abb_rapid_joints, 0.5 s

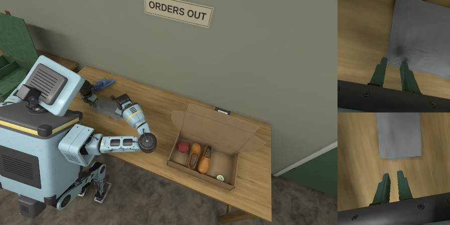R joints 117 78 -72 132 97 -79 -31, 416 -281 113, 20 29 -94, 98 -10 18, 16. L joints 127 14 -97 100 94 -84 80, 459 2 38, -1 0 -100, -9 -100 0, 28. Torso joints 321. Base. Camera -200 -740 1071, 60 11 -79, 26 -96 6
T_ROB_R: MoveAbsJ [116.7,78.0,-72.2,132.3,97.5,-79.0,-31.0], vmax, fine, tool0;
T_ROB_R: g_MoveTo 15.7;
T_ROB_L: MoveAbsJ [127.4,14.2,-96.7,100.3,93.8,-83.6,80.2], vmax, fine, tool0;
T_ROB_L: g_MoveTo 27.7;
Set_torso [321.3];
Set_base [0.0,0.0,0.0];

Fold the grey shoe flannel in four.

T_ROB_R: MoveAbsJ [118.5,78.1,-73.6,132.3,97.9,-78.9,-31.0], vmax, fine, tool0;
T_ROB_L: MoveAbsJ [132.6,18.7,-93.9,102.2,99.3,-87.2,77.5], vmax, fine, tool0;
Set_torso [319.0];
Set_base [-0.1,-0.1,0.0];
